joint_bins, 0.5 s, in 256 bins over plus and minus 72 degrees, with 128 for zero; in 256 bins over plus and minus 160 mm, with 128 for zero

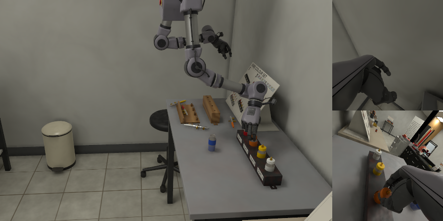R joints -3 17 74 -17 -88 125, 316 -513 90, 7 -5 -100, -53 -85 1, 23, tips 15 27 124, 22 66 126, 5 65 125, -12 43 56, -28 40 51. L joints -23 1 124 -14 -58 63, 389 299 253, 36 -30 -88, -64 -77 0, 28, tips 15 -17 125, 23 -76 126, 5 -43 74, -11 -40 66, -27 -38 59. Torso joints 718. Base. Camera -218 -1799 826, 9 91 -42, 100 -9 1

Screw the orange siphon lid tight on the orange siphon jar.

143 127 112 136 113 152 22 129 128 128 128 128 128 128 128 128 128 128 128 128 128 128 128 128 128 128 128 128 74 128 128 128 128 128 128 128 128 128 128 128 128 128 128 128 128 128 128 128
